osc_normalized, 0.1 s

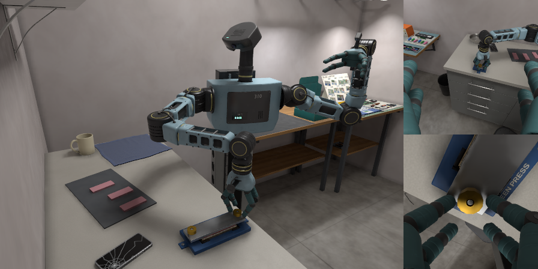R 501 -152 921, 0 0 -100, -63 -77 0, 32, tips 19 -24 131, 19 24 131, -19 23 131, -19 -24 131. L 290 301 1330, 55 -78 -29, -81 -58 4, 112, tips 19 66 131, 19 -66 131, -19 -66 131, -19 66 131. Base. Camera 1184 -394 1440, -92 16 -35, 17 98 -1

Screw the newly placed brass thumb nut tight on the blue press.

[-0.003, -0.025, 0.001, 0.000, 0.000, 0.326, 0.44, 0.000, 0.000, 0.000, 0.000, 0.000, 0.000, 0.000, 0.000, 0.000, 0.000, 0.000, 0.000, 0.000, 0.000, 0.000, 0.000, 0.000, 0.000, -1.00, 0.000, 0.000, 0.000, 0.000, 0.000, 0.000, 0.000, 0.000, 0.000, 0.000, 0.000, 0.000, 0.000, 0.000, 0.000]
